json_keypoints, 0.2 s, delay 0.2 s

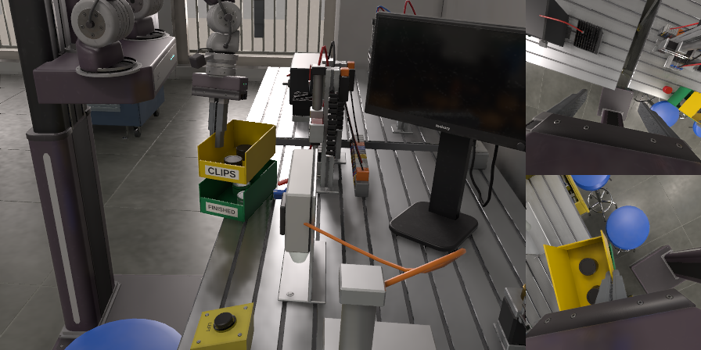R 312 -305 137, -8 -21 -97, -94 34 0, 2. L 399 111 306, 0 0 -100, 0 -100 0, 110. Camera 427 -1397 569, -1 91 -43, 100 1 0
{"right": {"points": [321.7, -279.2, 253.8, 322.9, -308.4, 136.9, 301.9, -300.8, 136.9]}, "left": {"points": [399.4, 111.0, 426.2, 399.4, 46.0, 306.2, 399.3, 176.0, 306.3]}}

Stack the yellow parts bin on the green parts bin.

{"right": {"points": [323.0, -271.8, 237.0, 323.4, -299.6, 119.8, 304.1, -292.2, 119.8]}, "left": {"points": [399.4, 110.6, 426.3, 399.5, 45.5, 306.4, 399.4, 175.5, 306.2]}}
